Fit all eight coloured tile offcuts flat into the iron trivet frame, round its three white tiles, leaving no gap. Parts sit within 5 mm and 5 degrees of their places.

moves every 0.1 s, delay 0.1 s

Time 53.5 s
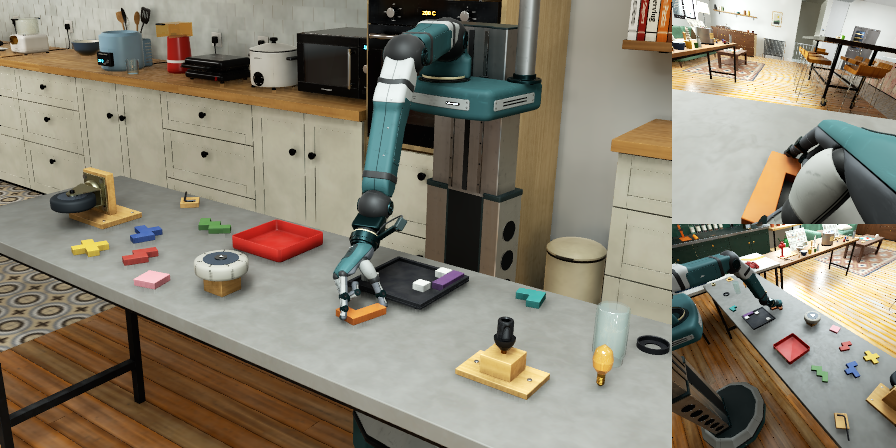C519 R513670621527585455415500448059t515497624i516598626m506544567e540551703

R500501500500500500500t501510501i499496501m500500501
R501499501t501516501i499489501
R504490502t502523501i500482502m500500499
R509478504501498500500t502523501i500480502m500500497
R523473512501496501500
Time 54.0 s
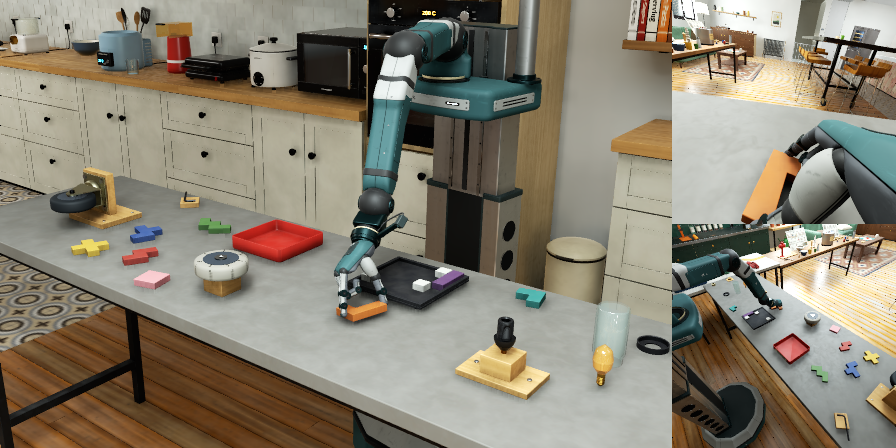C519 R514665622528585456415500447057t516499624i515598626m506544567e540546703

R538475521502493501500t501522500m500500497
R547485525503491502500i501480502m500501498
R551494526503490502500t500521500m500501498
R547499524502491502500
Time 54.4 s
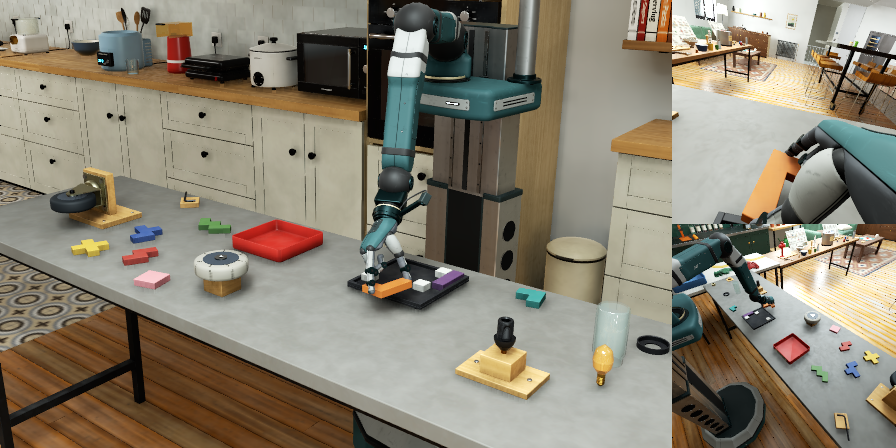C519 R532659632530587462422500438057t516499624i515598626m506545564e547532703

R540501521502492501500
R529506515502494501500
R518510508501496500500
R509508503
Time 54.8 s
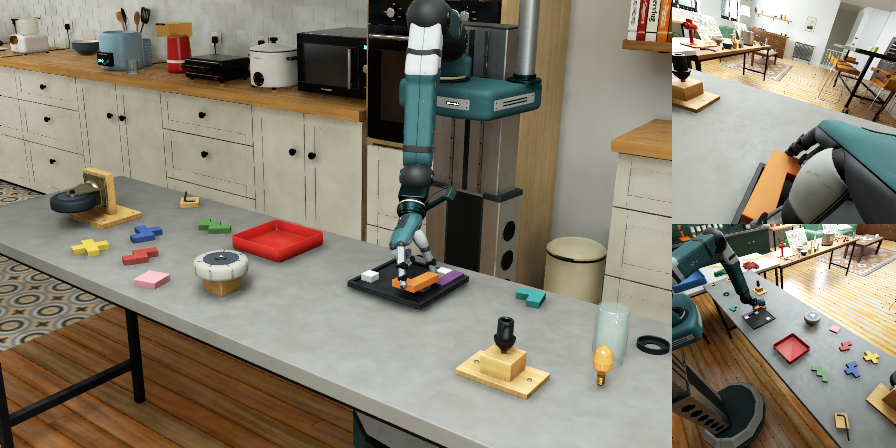C519 R545661639532589467428500431057t515499624i515598626m506545563e553531701

hold
hold
hold
R501500501501498501500
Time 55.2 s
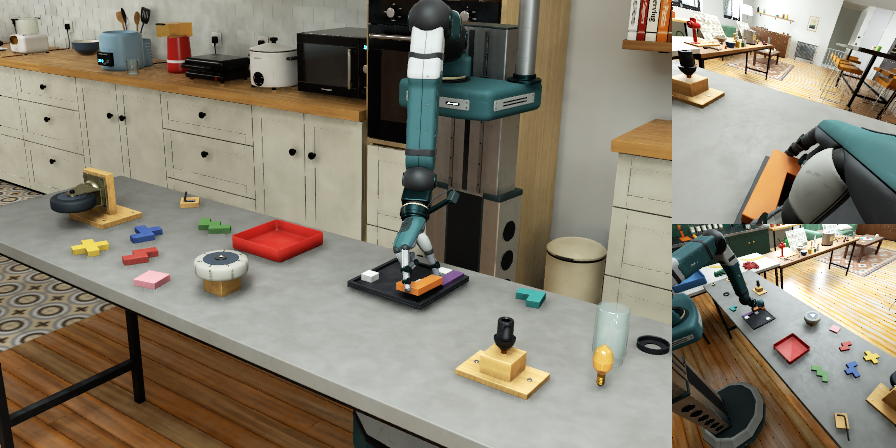C519 R546662639532589467428500431057t515499624i515598626m506545563e553532701

R501500501502497502500
R501500501502497502500
hold
R500501500
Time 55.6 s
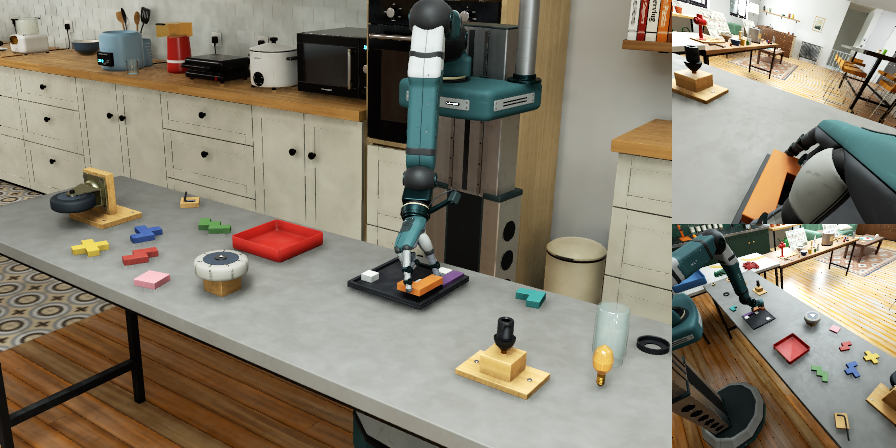C519 R546662640531590470430500428057t515499624i515598626m506545563e553531701

R500503500
R500504501
R500503501
R500502500t499521500
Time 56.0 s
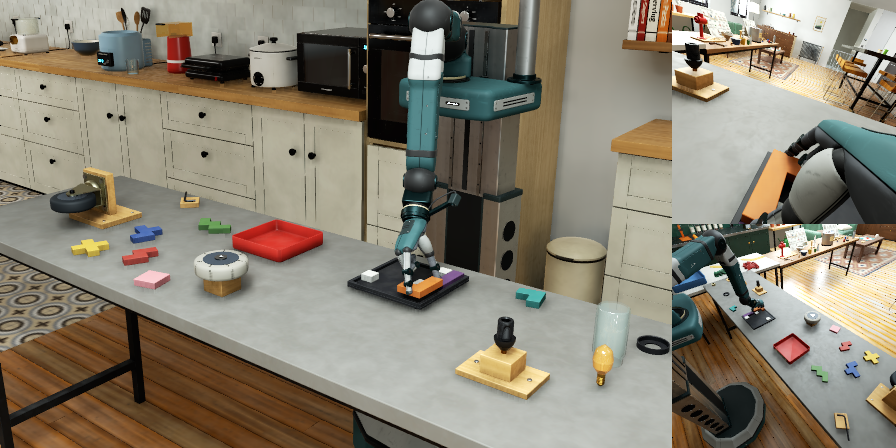C519 R546663640531590470430500428057t515499624i515598626m506545563e553532701

R500502499501499501500t499516500i501485502
Rt500505500i500495501
Rt501499500i500501500
Rt501497500i500503499
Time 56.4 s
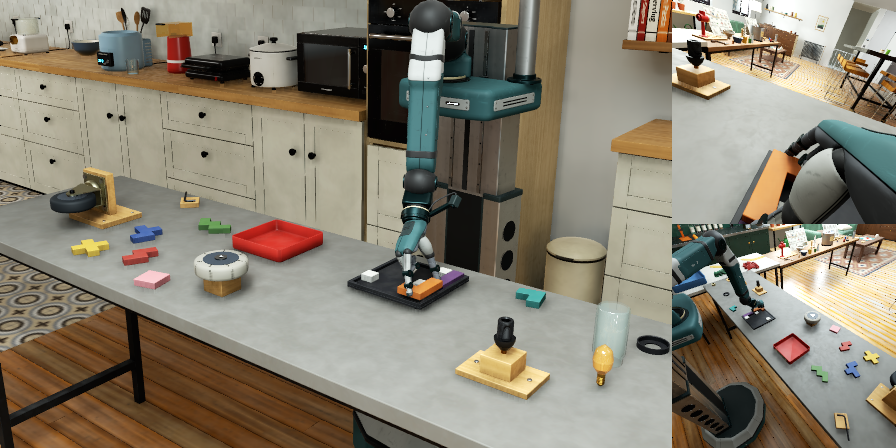C519 R546664639531591471431501428059t515498624i515599625m506545563e553533701

Rt500495500i500504499
Rt500491499m500499505
Rt500494500i500502500m500500506
Rt500497500m500500506
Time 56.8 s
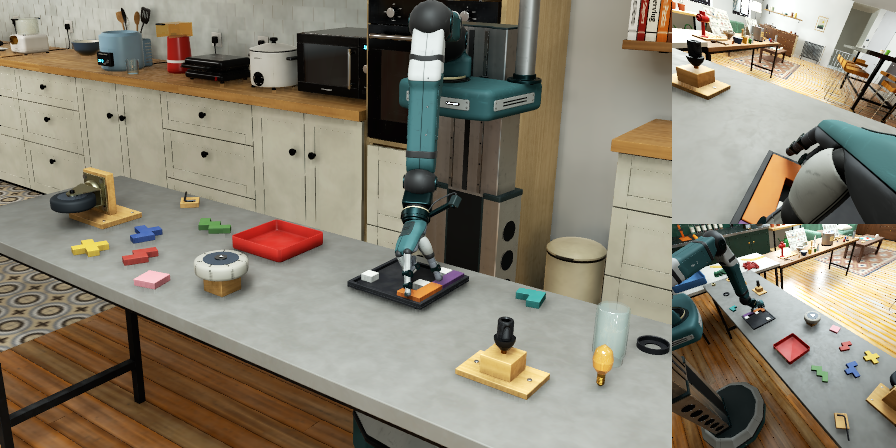C519 R546664640531591471431500428069t515490623i515604624m506544567e553533701

Rm500500506
Rm500499505
Rm500499504
hold
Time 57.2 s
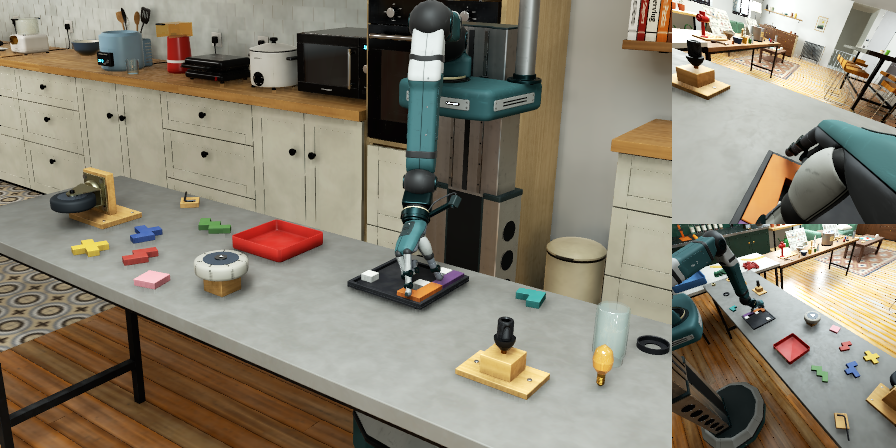C519 R546664640531591471431500428067t515490624i515601625m506543574e553533701

hold
R502489501501498501500
R507479502502495503500
R518476506505487507500
R529478509509480511500
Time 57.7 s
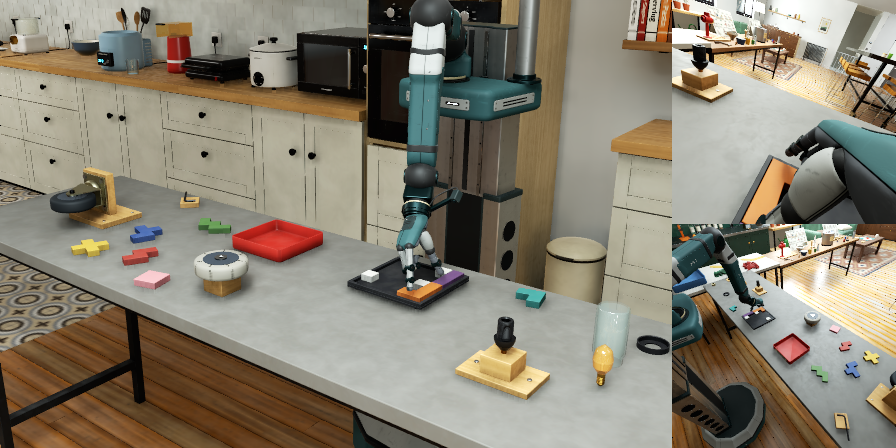C519 R548658640529592475435499424067t515490624i515601625m506543574e556525702

R534482510509475514500
R536485511508472515500
R537487512506471516500
R537488513505471516500
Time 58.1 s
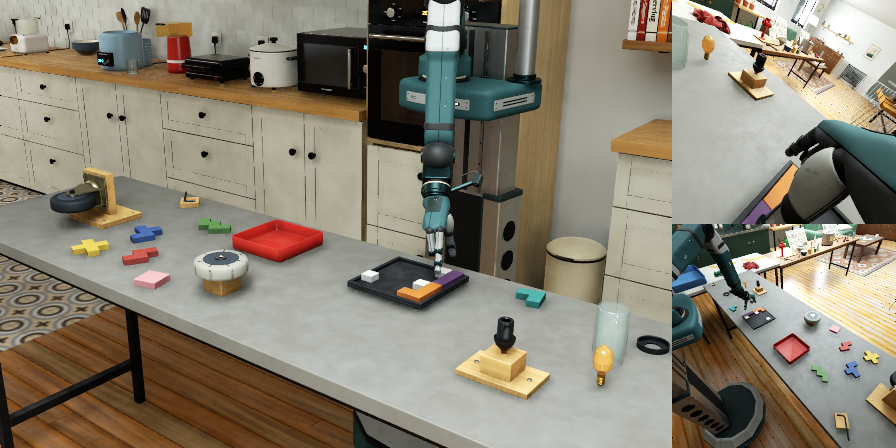C519 R562651646514599495468499405067t515490624i515601625m506543574e565515704

R536489513503471515500
R536490513501471515500
R536491514499471515500
R536492516497471515500
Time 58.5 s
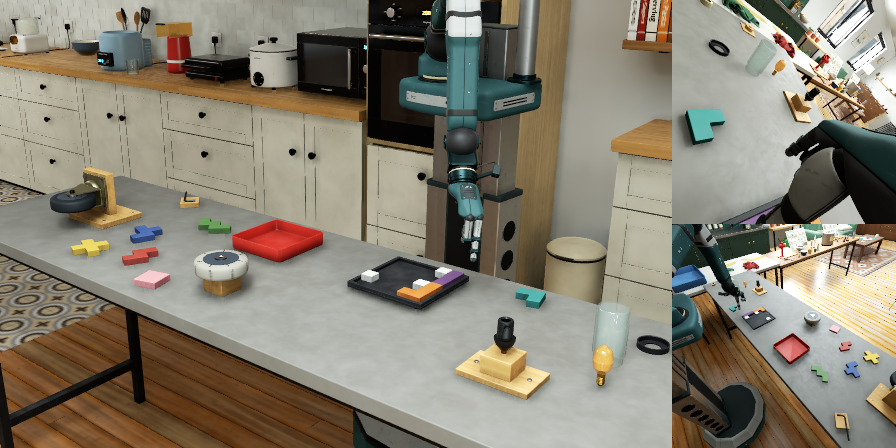C519 R575647652491600499512500401067t515490624i515601625m506543574e575509707

R536493517496472515500
R536493518494472515500
R537494519492472514500
R537495521490473514500
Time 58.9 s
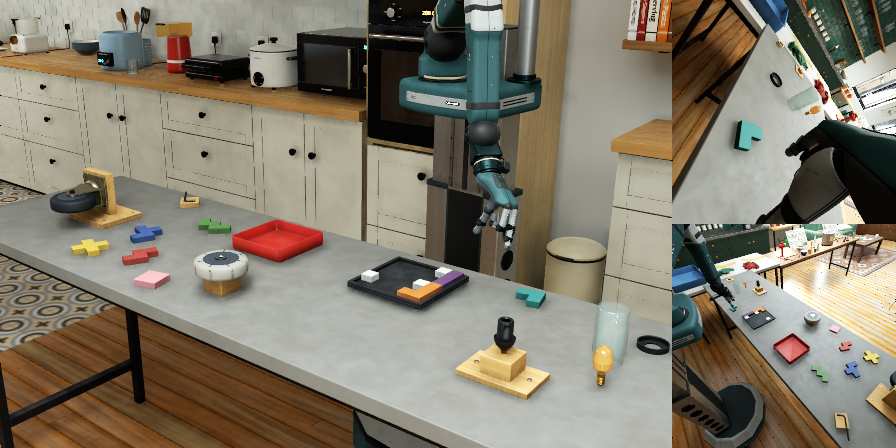C519 R589643658472594483552500415067t515490624i515601625m506543574e585506709

R538496522488473513500
R537497523487474512500
R534498522487478510500
R529499519488481508500
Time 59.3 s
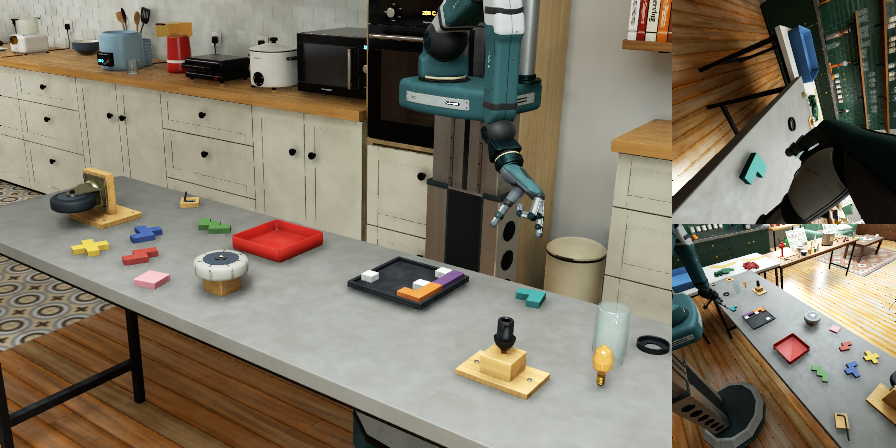C519 R605641667466582454581500441067t515490624i515601625m506543574e597508711

R523500515490486506500
R516501511493490504500
R509501506496495502500
hold
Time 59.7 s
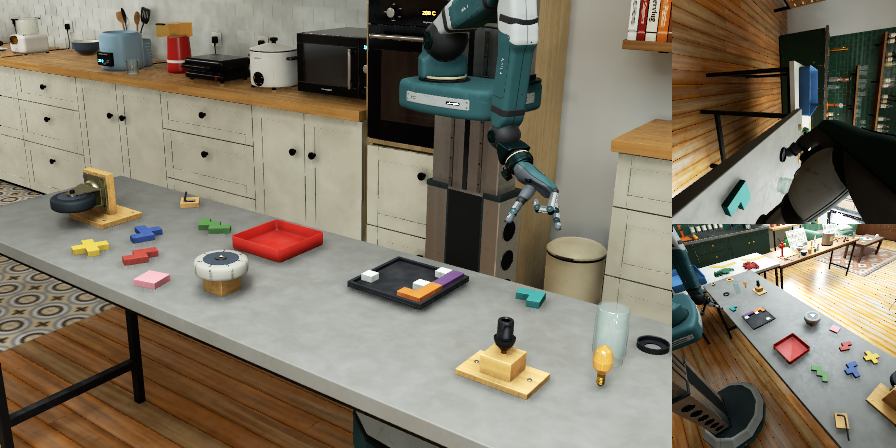C519 R613640672470572438590500457067t515490624i515601625m506543574e603511711

hold
hold
B503500496
B510500483
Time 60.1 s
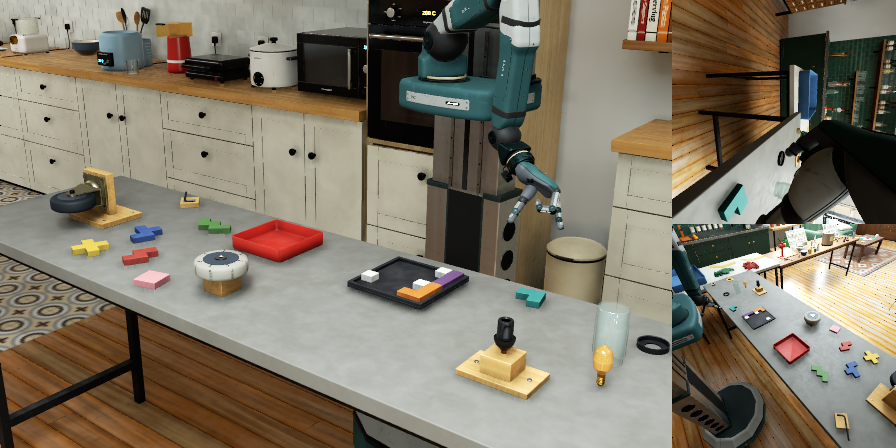C519 R613641672470572437591500458067t515490624i515601625m506543574e602512711

B519499465
R497500498 B528499448
R497500499 B535498439
B536498436
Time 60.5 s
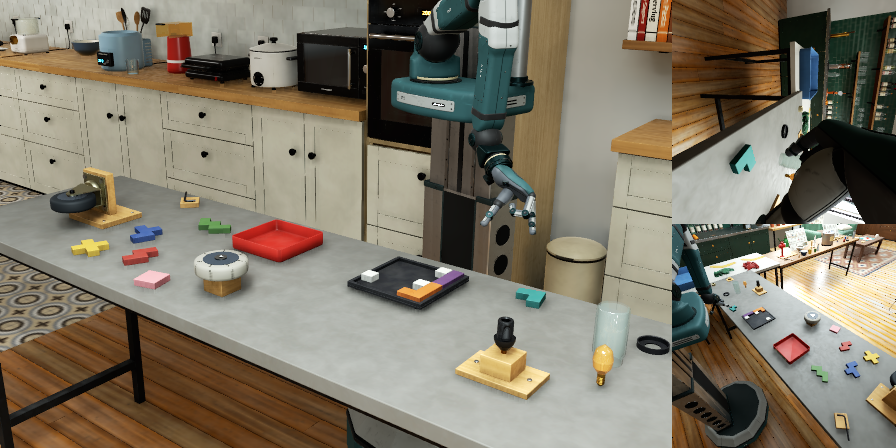C519 R587641661462572442584500445067t515490624i515601625m506543574e582511702

B534498440
B529499449
B521499464
B511500481
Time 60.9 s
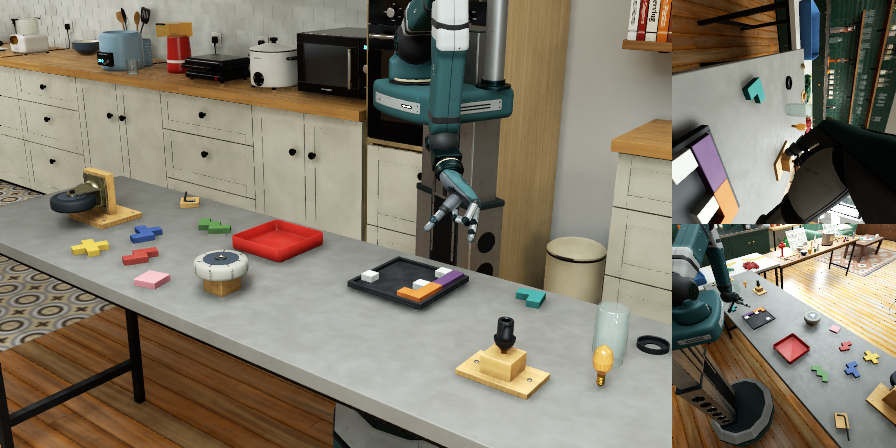C519 R557641655454572449574500433067t515490624i515601625m506543574e559511696

R502499501 B504500501
R503499501 B502500519
B505500536
R500500499500500500500 B507500551
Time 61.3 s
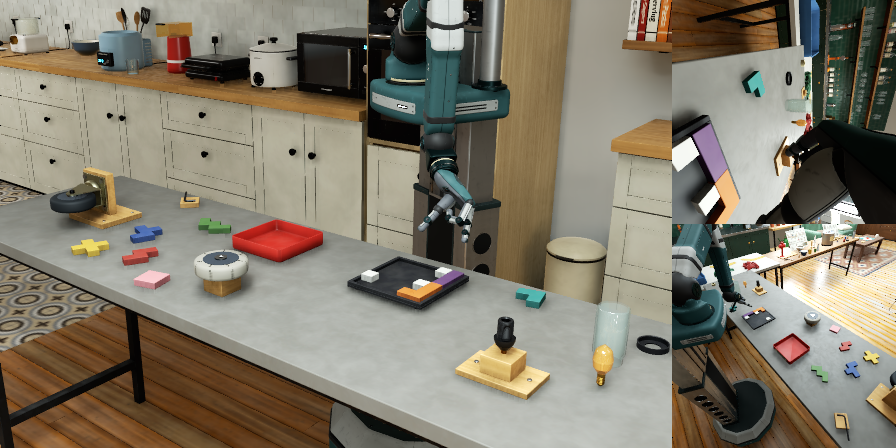C519 R562640654456572446577500437067t515490624i515601625m506543574e561511695

B509500562
B510500567
R501500501 B510500569
B509500566
